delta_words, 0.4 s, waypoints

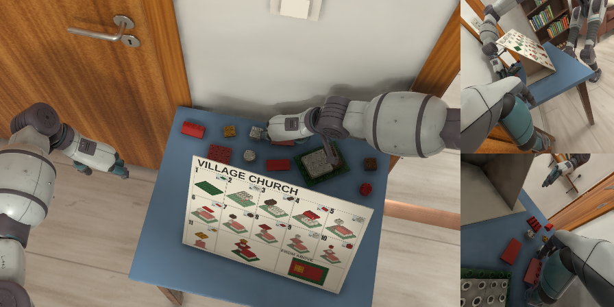R 114 1422 633, 3 96 27, -100 0 9, 50, tips 21 10 153, 22 106 155, 9 54 93. L -355 1354 504, 0 100 0, -99 0 13, 50, tips 21 -10 153, 21 -106 155, 9 -54 93. Base. Camera 1449, -2 93 38, 100 2 0

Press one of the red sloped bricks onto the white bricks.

R right 0 tipleft 1 close 16t500512500i500487500m500500500 L right 0 close 1t500500500i500500500m500500499 B500500500
